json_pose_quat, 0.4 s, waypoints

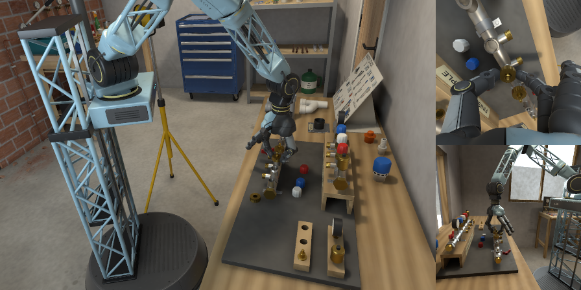R 601 -202 111, -3 4 -100, -59 81 5, 30, tips 0 -29 176, 30 110 169, 0 24 177, -30 110 168. Base. Camera 303 -1137 733, 8 86 -51, 99 -13 -7
{"arm": {"position": [0.601, -0.202, 0.111], "rotation": [0.009, 0.310, -0.950, -0.022], "gripper": 0.030, "thumb": [0.000, -0.029, 0.176], "index": [0.030, 0.110, 0.169], "middle": [0.000, 0.024, 0.177], "ring": [-0.030, 0.110, 0.168]}, "base": [0.000, 0.000, 0.000]}

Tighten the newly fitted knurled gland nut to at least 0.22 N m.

{"arm": {"position": [0.602, -0.201, 0.112], "rotation": [-0.001, -0.104, -0.994, -0.024], "gripper": 0.015, "thumb": [0.000, -0.015, 0.171], "index": [0.030, 0.100, 0.175], "middle": [0.000, 0.004, 0.171], "ring": [-0.030, 0.098, 0.175]}}
